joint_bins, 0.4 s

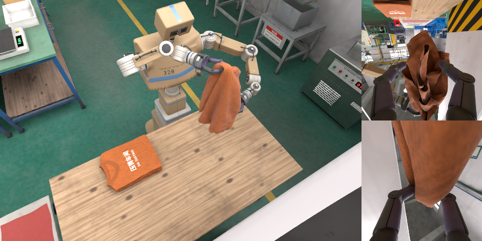R joints 133 17 -84 92 -43 -33 46, 530 16 1510, 86 50 8, -50 87 0, 3, tips 0 -6 145, 0 14 148. L joints 79 51 -97 83 8 45 -10, 513 143 1125, 22 -97 -4, 98 22 0, 71, tips 0 46 146, 0 -42 147. Torso joints 540. Base. Camera 1070 -492 2178, -49 26 -83, 46 89 1

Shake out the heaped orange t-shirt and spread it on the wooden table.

128 128 128 128 128 128 128 0 128 128 128 128 128 128 122 121 132 120 133 133 129 139 128 130 128 128 121 128 128 128 128 128
